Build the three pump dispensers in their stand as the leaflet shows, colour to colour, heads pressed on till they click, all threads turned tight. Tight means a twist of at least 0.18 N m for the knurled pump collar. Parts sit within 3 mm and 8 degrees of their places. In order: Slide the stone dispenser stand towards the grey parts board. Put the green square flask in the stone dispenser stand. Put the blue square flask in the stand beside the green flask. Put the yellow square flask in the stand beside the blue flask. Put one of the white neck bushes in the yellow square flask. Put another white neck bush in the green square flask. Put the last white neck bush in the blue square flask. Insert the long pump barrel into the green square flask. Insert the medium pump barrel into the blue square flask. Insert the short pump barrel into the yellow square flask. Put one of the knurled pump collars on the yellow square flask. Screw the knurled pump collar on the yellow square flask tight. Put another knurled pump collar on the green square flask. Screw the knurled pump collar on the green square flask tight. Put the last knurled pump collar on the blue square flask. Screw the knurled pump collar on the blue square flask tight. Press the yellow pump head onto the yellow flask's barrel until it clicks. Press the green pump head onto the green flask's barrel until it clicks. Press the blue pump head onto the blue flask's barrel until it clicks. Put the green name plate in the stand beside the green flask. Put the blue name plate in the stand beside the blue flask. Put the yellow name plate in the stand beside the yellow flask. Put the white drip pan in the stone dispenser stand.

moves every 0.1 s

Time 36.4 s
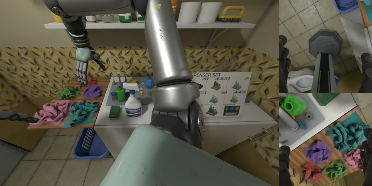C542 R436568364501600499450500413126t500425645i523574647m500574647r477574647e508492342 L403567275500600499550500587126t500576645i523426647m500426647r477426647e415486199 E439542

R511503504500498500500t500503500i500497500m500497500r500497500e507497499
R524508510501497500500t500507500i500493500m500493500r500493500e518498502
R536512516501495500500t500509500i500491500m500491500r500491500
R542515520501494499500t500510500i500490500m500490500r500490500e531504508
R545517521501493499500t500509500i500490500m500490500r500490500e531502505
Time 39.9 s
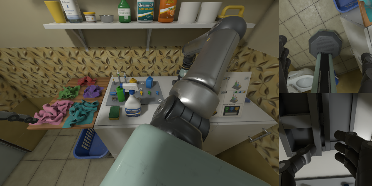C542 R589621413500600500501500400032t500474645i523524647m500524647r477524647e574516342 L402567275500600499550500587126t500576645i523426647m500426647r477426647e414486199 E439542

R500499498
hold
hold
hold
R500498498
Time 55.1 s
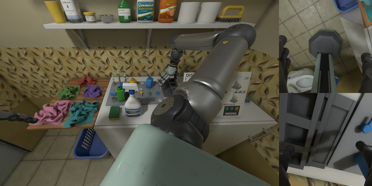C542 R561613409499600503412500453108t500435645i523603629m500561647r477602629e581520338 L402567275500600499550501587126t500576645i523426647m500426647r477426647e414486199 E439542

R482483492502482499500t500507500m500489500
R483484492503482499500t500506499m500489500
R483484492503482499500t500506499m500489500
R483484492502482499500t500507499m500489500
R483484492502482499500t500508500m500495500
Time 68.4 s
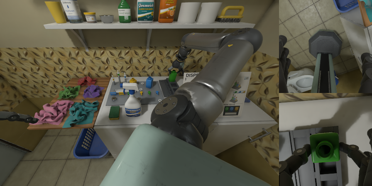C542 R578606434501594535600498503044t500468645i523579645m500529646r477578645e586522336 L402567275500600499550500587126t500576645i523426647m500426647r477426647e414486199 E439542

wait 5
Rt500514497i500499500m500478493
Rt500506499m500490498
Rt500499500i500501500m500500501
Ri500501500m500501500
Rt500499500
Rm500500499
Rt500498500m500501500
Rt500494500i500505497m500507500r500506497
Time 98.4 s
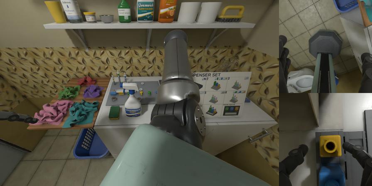C542 R581605400507585448400503491062t500459645i523602629m500538646r477602629e540527363 L402567275500600499550500587126t500576645i523426647m500426647r477426647e414486199 E439542

R514473504497493493500
R512484502497495494500
R507493500
hold
R501499498
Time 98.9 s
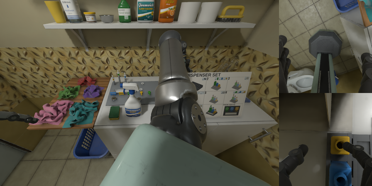C542 R586600401516583446402509485062t500459645i523602630m500538646r477602629e534528364 L402567275500600499550501587126t500576645i523426647m500426647r477426647e414486199 E439542

hold
Rm500501500
Rt500493502m500508502
Rt500483503m500519503
Rt500473502m500529501
R500499498t500471498m500527498
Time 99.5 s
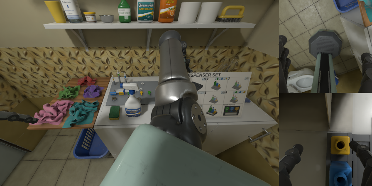C542 R586600402516583446402509485095t500444648i523602630m500557650r477602629e534528364 L402567275500600499550500587126t500576645i523426647m500426647r477426647e414486199 E439542

Rt500480497
hold
hold
hold
R490500500500500495500t500501500m500498500
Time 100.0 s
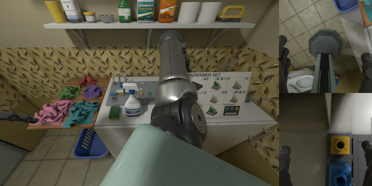C542 R586600402516583446402509485126t500425645i523602630m500573647r477602629e534528364 L402567275500600499550500587126t500576645i523426647m500426647r477426647e414486199 E439542

R478502502500499491500t500505500m500495500
R463505497500496488500t500509500m500492500
R454508489499493487500t500510499m500490499
R456509478498488492500t500510499m500490499
R461511468497484498500t500508499m500490499
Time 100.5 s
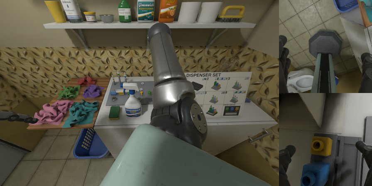C542 R567604398537577448407528474107t500436645i523602630m500561647r477602629e521519361 L402568275500600499550501587126t500576645i523426647m500426647r477426647e415486198 E439542

R467509463497483502500t500507500m500490500
R471509462497482503500t500506500m500489500
R472509462496482504500t500506500m500489500
R471510463496482504500t500507500m500488495
R470510462496483504500t500508500m500488491
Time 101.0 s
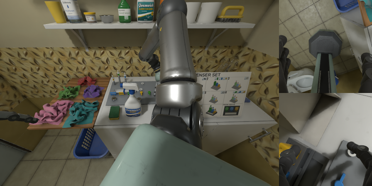C542 R550610379550576458421521443081t500445645i523602630m500544645r477602629e528503353 L402567275500600499550501587126t500576645i523426647m500426647r477426647e414486199 E439542

R471509462496483504500t500509500m500489487
R474509464496483504500t500509497m500490489
R477509469497483506500t500509494m500491493e507498498
R486507484497485509500t500509491m500490497e520502499
R498505501498487512500t500509488m500494499e525501498
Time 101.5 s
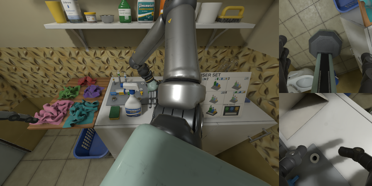C542 R538615363554579470442509419051t500459640i523602630m500527631r477602629e534499350 L403567275500600499550500587126t500576645i523426647m500426647r477426647e415486199 E439542

R509505517498490515500t500509489m500495500e527499495
R514506525498493515500t500509492m500498500
R511513519499496511500t500508496
R505518508500498505500t500507499
R501513502t500499503m500499500
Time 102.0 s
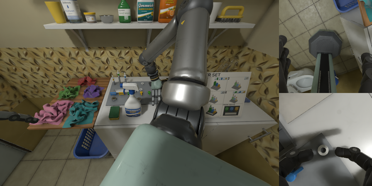C542 R541622372539588474451496413033t500472628i523602630m500523631r477602629e544502349 L402567275500600499550501587126t500576645i523426647m500426647r477426647e414486199 E439542

Rt500504501
R501499499501500501500
R501498498
hold
R500500499
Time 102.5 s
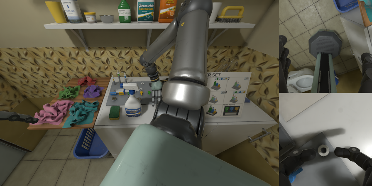C542 R542623372539588474451496413029t500475629i523602630m500522631r477602629e545503350 L402567275500600499550500587126t500576645i523426647m500426647r477426647e414486199 E439542

R500506500500499499500
R500512500
R501514500
R501513499
R500512498
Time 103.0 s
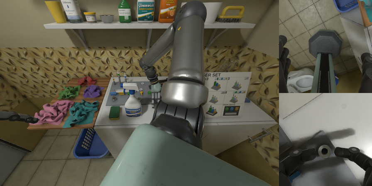C542 R542629373540588474452496412029t500476629i523602630m500522631r477602629e544507353 L402568275500600499550501587126t500576645i523426647m500426647r477426647e414486199 E439542

R500511498
hold
R501501499
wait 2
Rm500498500
Rt500503500m500495500
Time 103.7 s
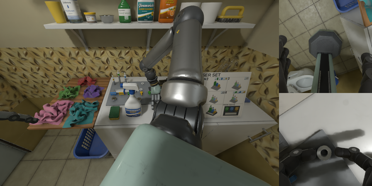C542 R542632373540588474452496412028t500476629i523602630m500522631r477602629e544510354 L402567275500600499550500587126t500576645i523426647m500426647r477426647e414486199 E439542

Rt500504500m500495500
Rt500504500m500495500
Rt500504500m500495500
Rt500504500m500495500
Rt500501499m500498500
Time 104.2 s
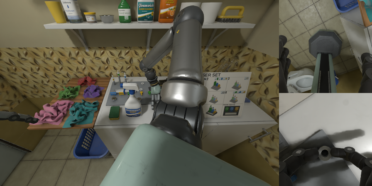C542 R542632373540588474452496412018t500480630i523602630m500515631r477602629e544509354 L402567275500600499550500587126t500576645i523426647m500426647r477426647e414486199 E439542

Rt500501498m500497498
Rt500503497i500497503m500494496r500497503
Ri500494505m500492495r500493506
R500497499t500505498i500494505m500492496
R500488499i500494505r500493505
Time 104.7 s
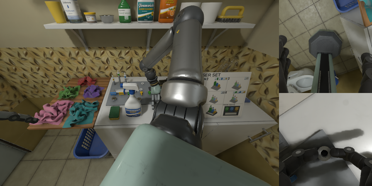C542 R542632373540588474452496412018t500479629i523598633m500515630r477598633e544509354 L402567275500600499550500587126t500576645i523426647m500426647r477426647e414486199 E439542

R501479499500501500500i500494505r500493505
R500479498498506502500t500506497i500493505r500493505
R499485498496511505500r500493504
R500491499496514507500
R499494499495515507500i500496502r500496502
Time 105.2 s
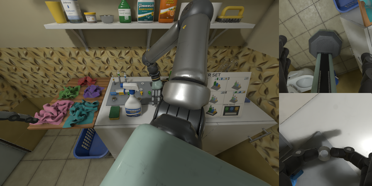C542 R541624373530589466441489420018t500479630i523589640m500515631r477586641e549505351 L402568275500600499550500587126t500576645i523426647m500426647r477426647e414486199 E439542

R499495499495516507500i500496502r500494503
R500494500495517507500i500496502r500494503
R503492503495517506500i500495503
R506489508495516506500i500495503r500496502
R509486513496516505500
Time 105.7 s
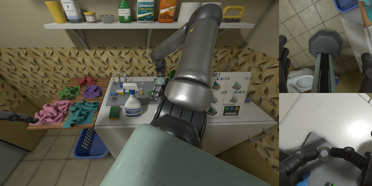C542 R541620374506587452421474444017t500479630i523583643m500515631r477580644e556509349 L402567275500600499550500587126t500576645i523426647m500426647r477426647e414486199 E439542

R513484517496517504500
R516482521496518504500
R519481524496518503500
R520479526496518503500
R520479526495517503500
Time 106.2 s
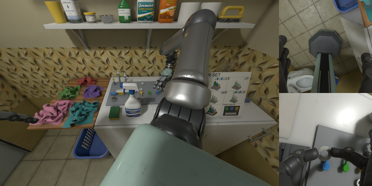C542 R549610387482583448410465475017t500479630i523581644m500515631r477578645e554512353 L402567275500600499550500587126t500576645i523426647m500426647r477426647e414486199 E439542

R520479526495517503500
R522480526496517502500
R530485526498514499500
R540491526500509495500
R545500520502502492500
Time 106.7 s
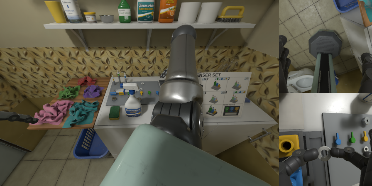C542 R562601401468580450407463501017t500479630i523581644m500515631r477578645e547525361 L402568275500600499550500587126t500576645i523426647m500426647r477426647e414486199 E439542

R544507513503497490500
R532512501503497492500
R517514492502498495500
R507509491
hold
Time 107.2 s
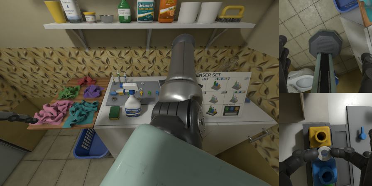C542 R578606405479585452403475498017t500479630i523581644m500515631r477578645e549531362 L402567275500600499550500587126t500576645i523426647m500426647r477426647e414486199 E439542

hold
hold
hold
R500499497
R500500495
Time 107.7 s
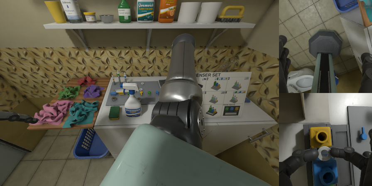C542 R578607404480585452403476497017t500479630i523581644m500515631r477578645e549531362 L402567275500600499550501587126t500576645i523426647m500426647r477426647e414486199 E439542

R500500494
R500501493
R500501493
R500500493
R500500493
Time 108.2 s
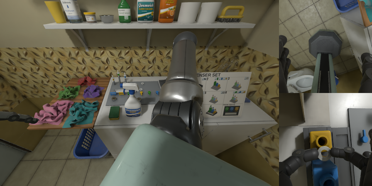C542 R578608402480585452403476497017t500479630i523581644m500515631r477578645e550528361 L402567275500600499550500587126t500576645i523426647m500426647r477426647e414486199 E439542

R500500493
R500501492
R500501493
R500501492
R500501493
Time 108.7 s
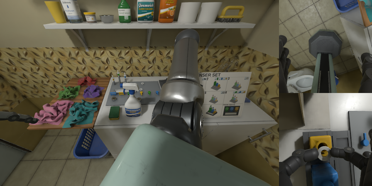C542 R578609399480585452403476497017t500479630i523581644m500515631r477578645e551526360 L402567275500600499550500587126t500576645i523426647m500426647r477426647e414486199 E439542

R500501493
R500500493
R500500495
R499501497
hold
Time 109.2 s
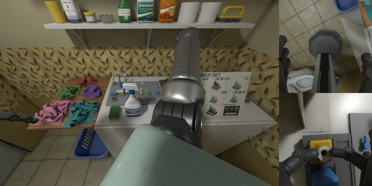C542 R578610397480585452403476497017t500479630i523581644m500515631r477578645e552525359 L402567275500600499550500587126t500576645i523426647m500426647r477426647e414486199 E439542

R500501498
R500502498
hold
R500499498
hold
hold
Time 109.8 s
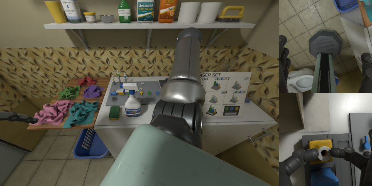C542 R578610397480585452403476497018t500480629i523581644m500515631r477578645e552525359 L402568275500600499550500587126t500576645i523426647m500426647r477426647e414486199 E439542

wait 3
R502499498
R503499498
R503499499
R503500499
R501500498500500498500
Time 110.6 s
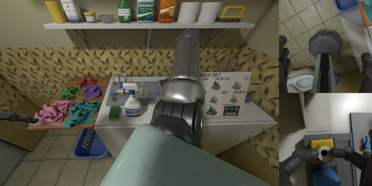C542 R579611397480585452403476497018t500480629i523581644m500515631r477578645e552526359 L402567275500600499550500587126t500576645i523426647m500426647r477426647e414486199 E439542

R500501498500500497500
R499501498500500496500
R498501498501500495500
R499501498501500495500
R499501498500500495500
